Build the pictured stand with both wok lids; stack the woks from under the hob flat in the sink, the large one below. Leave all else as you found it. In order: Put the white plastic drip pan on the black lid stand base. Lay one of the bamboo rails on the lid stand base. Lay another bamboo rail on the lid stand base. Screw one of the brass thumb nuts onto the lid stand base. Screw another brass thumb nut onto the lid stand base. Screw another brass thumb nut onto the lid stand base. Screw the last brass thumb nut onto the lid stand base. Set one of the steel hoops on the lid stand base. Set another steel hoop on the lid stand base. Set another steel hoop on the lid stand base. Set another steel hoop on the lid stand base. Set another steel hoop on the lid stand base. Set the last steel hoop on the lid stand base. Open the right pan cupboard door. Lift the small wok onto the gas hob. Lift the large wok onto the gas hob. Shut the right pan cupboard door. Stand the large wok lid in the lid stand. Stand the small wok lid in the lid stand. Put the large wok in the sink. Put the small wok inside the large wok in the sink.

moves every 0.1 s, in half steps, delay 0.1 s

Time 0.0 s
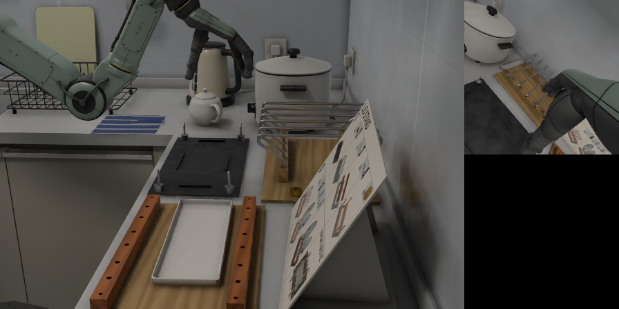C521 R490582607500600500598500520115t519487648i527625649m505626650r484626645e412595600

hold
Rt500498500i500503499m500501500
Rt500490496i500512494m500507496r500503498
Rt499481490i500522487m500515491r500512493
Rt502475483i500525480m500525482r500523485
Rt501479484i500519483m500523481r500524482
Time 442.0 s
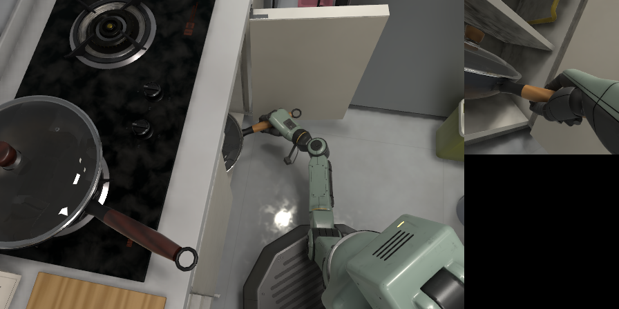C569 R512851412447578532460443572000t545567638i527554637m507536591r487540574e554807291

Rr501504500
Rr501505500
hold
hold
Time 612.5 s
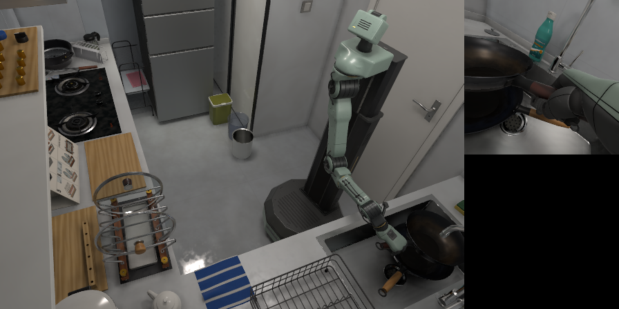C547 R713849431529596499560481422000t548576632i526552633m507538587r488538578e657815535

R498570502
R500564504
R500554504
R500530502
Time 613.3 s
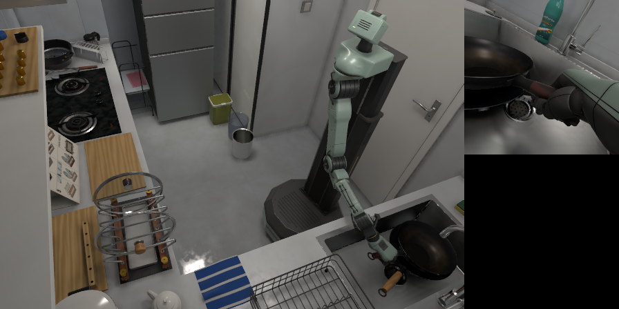C547 R713871431529596499560481422000t548576632i526552633m507538587r488538578e657815536

hold
hold
R498492502
hold
hold
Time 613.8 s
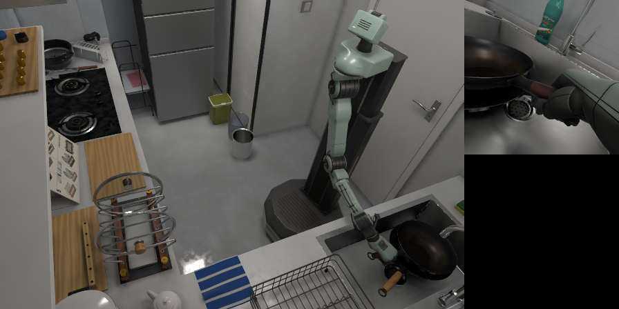C547 R713871431529596499560481422000t548575633i526552633m507538587r488538578e657815536

hold
R502502502504498484500
R502514500
R502520500
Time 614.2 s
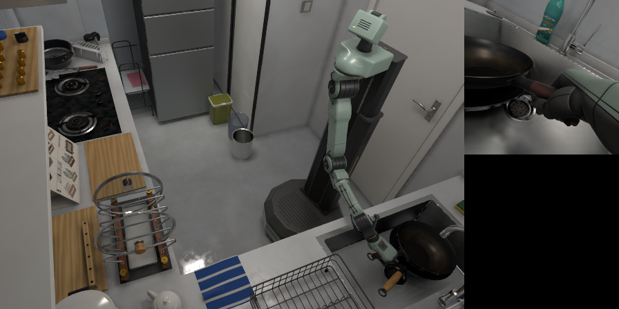C547 R714873431529596499560480423000t548576632i526552633m507538587r488538578e657815536

R502518500
R502514502502500484500
R502512504
R500508504
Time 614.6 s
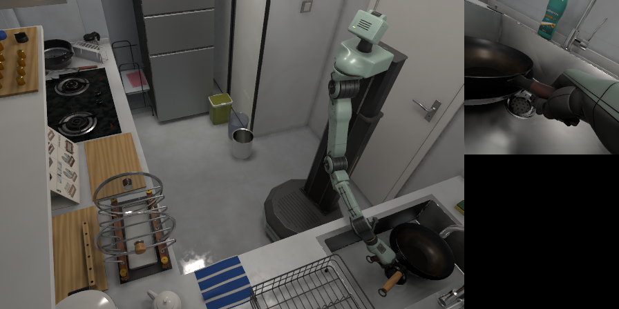C547 R714878430530596498560480423000t548576632i526552633m507538587r488538578e657815535

R500506502
hold
hold
R500494504
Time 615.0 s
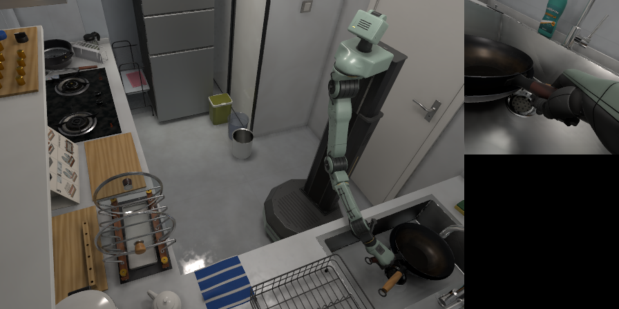C547 R714881430531595498560479423000t548576632i526552633m507538587r488538578e657814534

hold
R502500504500500502500t507513487i501497499r499501498
Rt503505496i500499500r500501499
Rt498498502i499500500r500501500
Rr500501500
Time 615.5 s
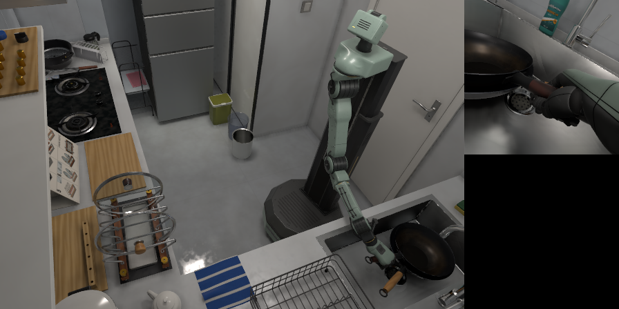C547 R714881430527596497560480423000t551576631i527553634m507538587r488538578e657815534

Rt498499501i500501500m500501501r500501500
R500502502502498498500t500499500
Rt494490505i498510506m500504520r499501520
Rt486466513i498525512m500521547r497525553
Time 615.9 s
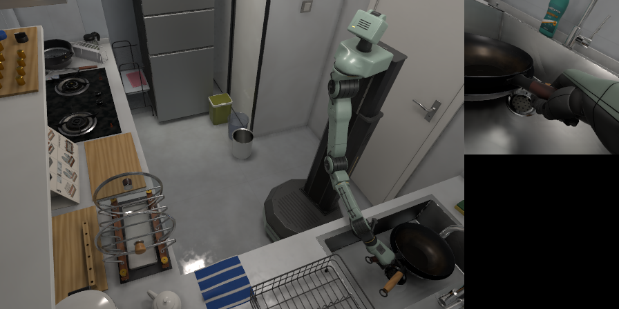C547 R714880430529596498561480423000t548573633i526554634m507539588r488538580e657814534

Rt479460513i500534513m499539552r496541558
Rt481463509i501528509m499538534r497544539
Rt489475504i502519504m499535517r499528514
Rt492480502i502517502r500521505
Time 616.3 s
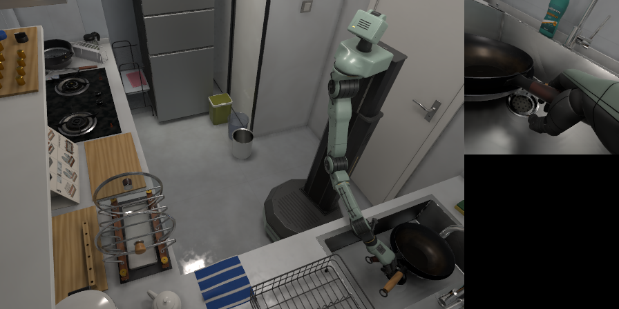C547 R714880430529596498561480423032t527532647i525589649m506576643r484579641e657814534

Rt495482501i501517501m500517505r500519503
Rt496484500i501516500m500516502r500519502
Rt498486499i500513499m500516501r500516501
Rt499487500i500509500m500516500r500514500
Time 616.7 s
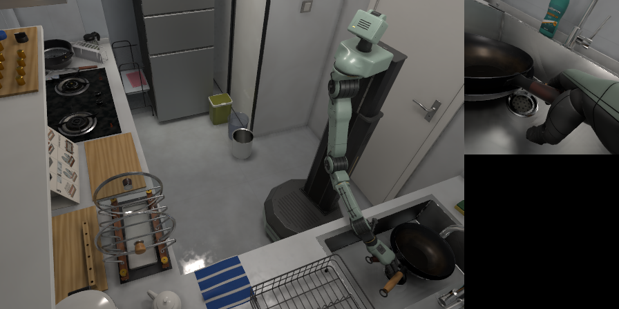C547 R714880430529596498561480423076t520510649i527610650m506600650r484602645e657814534

Rt500490500i500511500m500514500r500512500
Rt500488500i500510499m500513500r500511500
Rt500490500m500511500r500509500
Rt500491499i500505498m500513499r500508500
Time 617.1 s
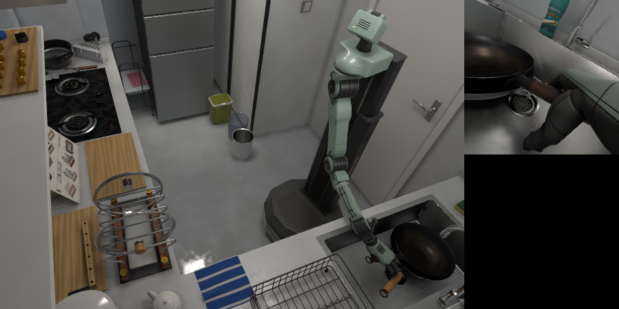C547 R714880431529596498561480423105t520495649i527621650m506616650r484618646e657814534

Rt500494499m499514499r500507500
Rm499514498
Rm499511498
Rm499510498
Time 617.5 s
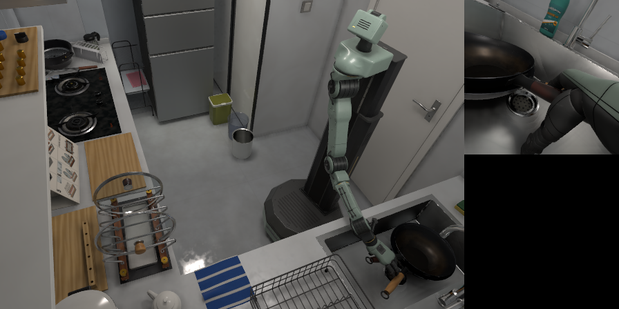C547 R714880431529596498561480423115t520487648i527621650m505626650r484627646e657814534

hold
Rm499506499
hold
Rm500503499
Rm500502499
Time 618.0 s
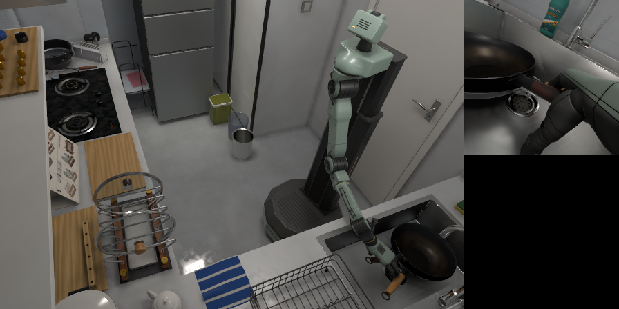C547 R714880431529596498561480423115t520487647i527621650m505630649r484627646e657814533

Rm500501500
Rm501500500
Rm500499500
Rm500498500
Rm500496500
Rm500497501
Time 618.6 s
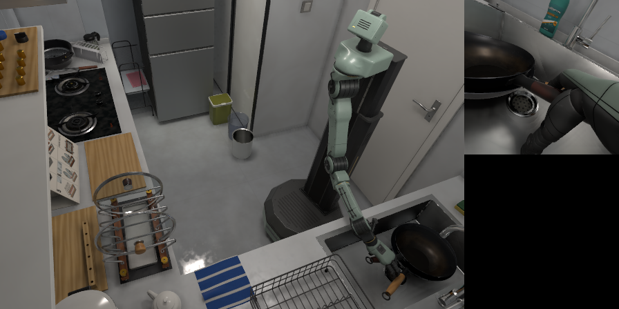C547 R714880430529596498561480423115t520487647i527621650m505629649r484627646e657814534

hold
Rm500499500
Rm500499500
hold
hold
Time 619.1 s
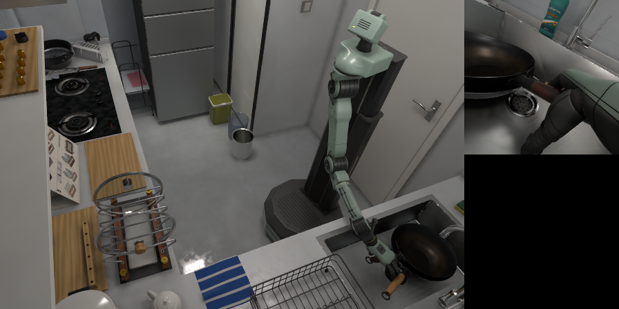C547 R714880430529596498561480423115t520487647i527621650m505626650r484627646e657814534

R499476506
R501446510
R505422513
R506406515
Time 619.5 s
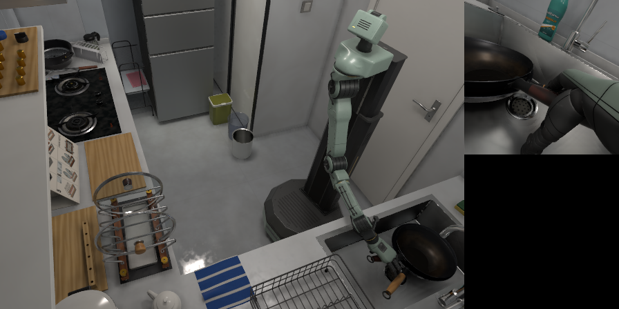C547 R715874431529596498561480423115t519487647i527621650m505626650r484627646e657815536

R507400513
R505400513
R497402510
R487406507
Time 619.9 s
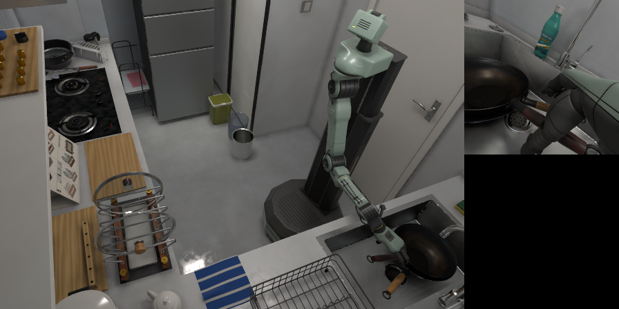C547 R716853434529596498561479423115t520487647i527621650m505626650r484627646e657816539

R477420510
R470436513502498498500
R473454509
R479468506
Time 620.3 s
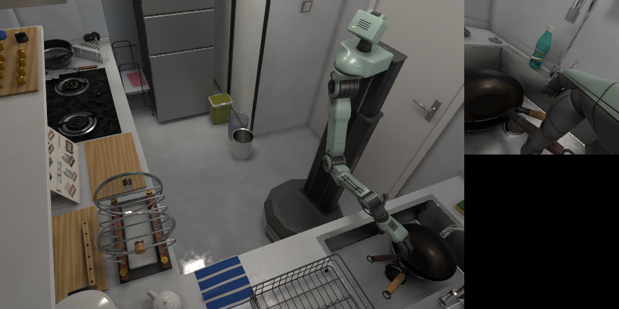C547 R712835437530595498561479423115t520487647i527621650m505626650r484627646e656816537

R483474506
R485474504
R487478505
R487478505
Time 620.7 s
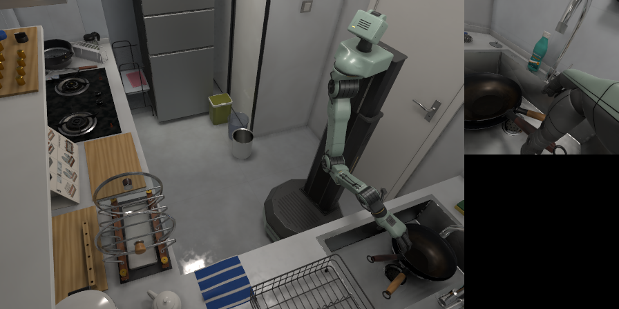C547 R708829438530595499561479423115t520487647i527621650m505626650r484627646e655816537

R483470506
R477458510
R470450513
R470448513500502502500
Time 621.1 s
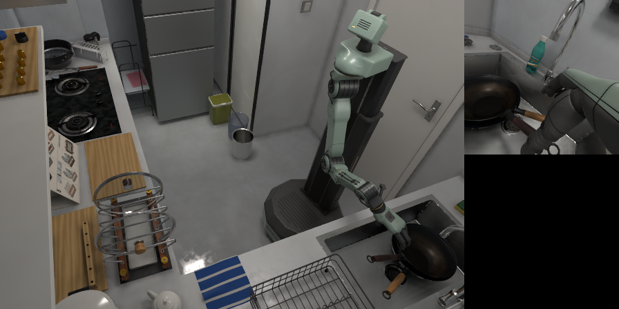C547 R704822440530595499561479424115t520487647i527621650m505626650r484627646e654815535

R481468508
hold
R500500500
hold
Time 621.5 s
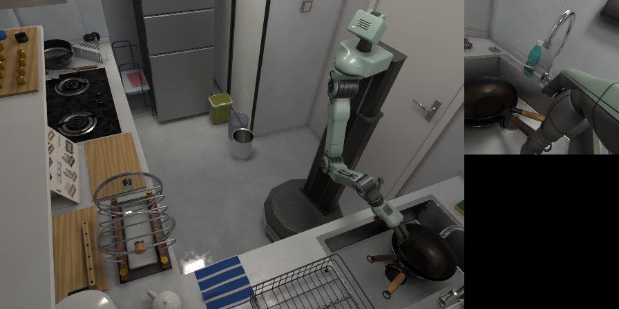C547 R699815441529596498560480423115t520487647i527621650m505626650r484627646e653815534

hold
hold
hold
R498502498
hold
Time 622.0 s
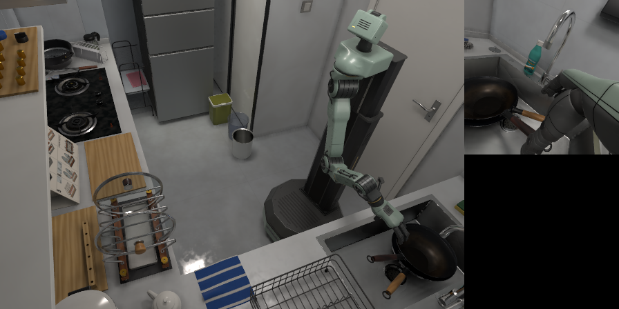C547 R699815441529596498561480423115t520487647i527621650m505626650r484627646e653815534

hold
hold
hold
hold
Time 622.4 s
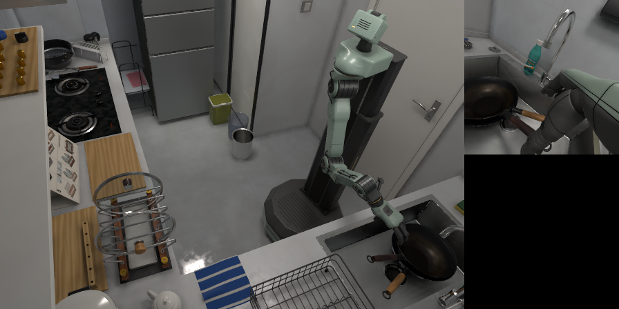C547 R699815441529596498561480423115t520487647i527621650m505626650r484627646e653815534

hold
hold
hold
hold
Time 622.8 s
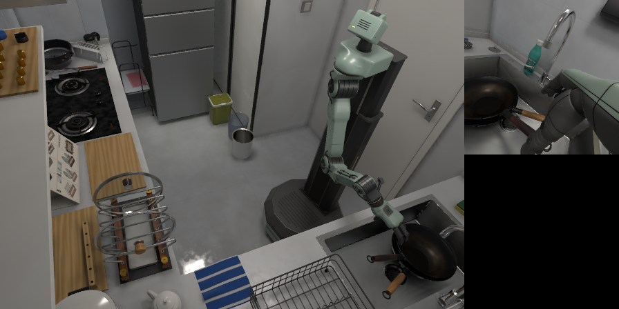C547 R699815441529596498561480423115t520487647i527621650m505626650r484627646e653815534

done
